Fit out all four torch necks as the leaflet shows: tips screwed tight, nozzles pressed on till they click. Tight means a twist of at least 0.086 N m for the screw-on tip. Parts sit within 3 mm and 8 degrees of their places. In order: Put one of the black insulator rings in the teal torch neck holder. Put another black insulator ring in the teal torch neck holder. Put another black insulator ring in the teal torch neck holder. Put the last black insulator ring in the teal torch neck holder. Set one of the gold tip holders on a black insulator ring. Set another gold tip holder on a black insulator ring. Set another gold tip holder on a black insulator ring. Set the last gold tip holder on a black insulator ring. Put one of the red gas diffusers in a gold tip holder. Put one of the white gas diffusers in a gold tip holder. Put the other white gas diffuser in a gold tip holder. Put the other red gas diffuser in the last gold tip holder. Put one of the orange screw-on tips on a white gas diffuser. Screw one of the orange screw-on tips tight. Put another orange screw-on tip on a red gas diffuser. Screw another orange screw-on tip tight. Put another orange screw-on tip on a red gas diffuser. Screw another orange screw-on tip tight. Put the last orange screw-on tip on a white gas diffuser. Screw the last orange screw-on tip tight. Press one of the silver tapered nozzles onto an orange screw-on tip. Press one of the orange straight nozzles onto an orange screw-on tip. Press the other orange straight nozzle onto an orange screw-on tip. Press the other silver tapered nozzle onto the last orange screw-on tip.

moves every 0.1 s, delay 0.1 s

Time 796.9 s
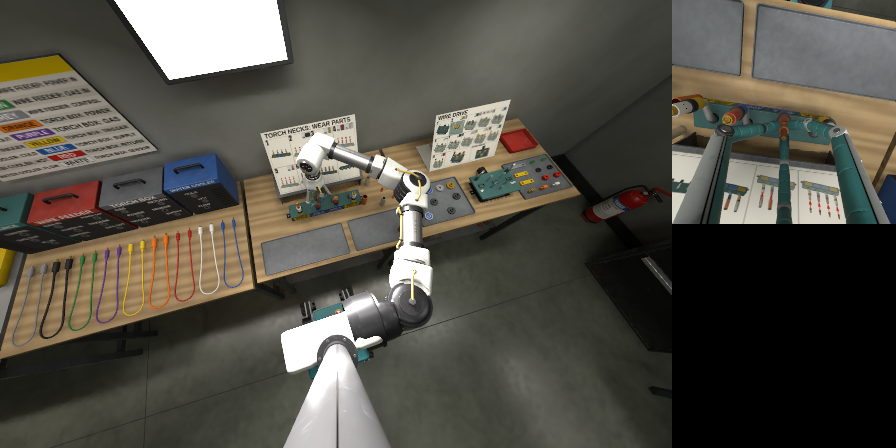C566 R477725380500600500401500513013t500487699i511506700m490507699e561661354

Rt500498500i501502500m498501500
Rt500497500i502502500m497502500
R500499498m498501500
Ri503501499
R500499498500492500500t500499500m499500500
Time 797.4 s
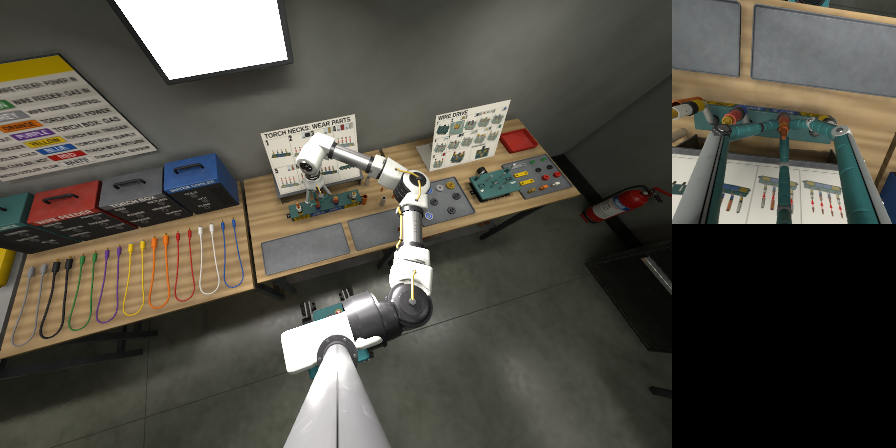C566 R477725380500600500401500513019t500484700i514508700m487508699e561661354

R499499499500480500500
R499499499500465500500m499500500
R499498499500453500500
R499498498500445500500
R500498498500441500500
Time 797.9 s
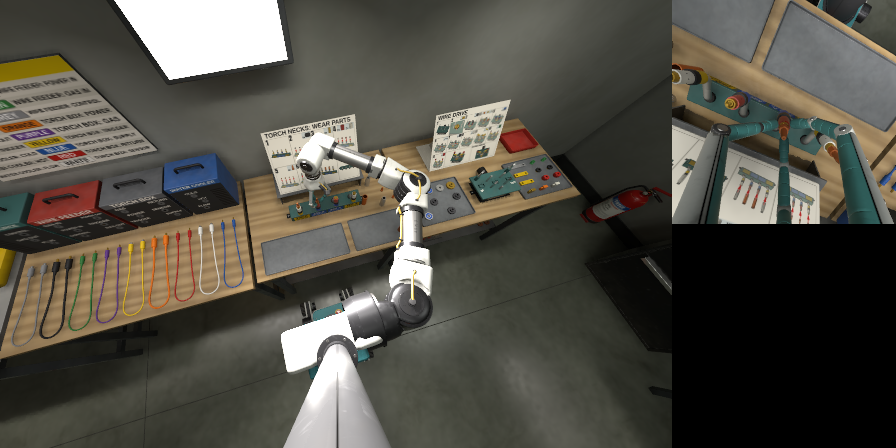C566 R477725380500600500406500465021t500483700i515509699m486508699e561660354

R500499498500440500500
R500499499501440500500
R499499499501440500500
R499499499501440500500
R499499498500441500500
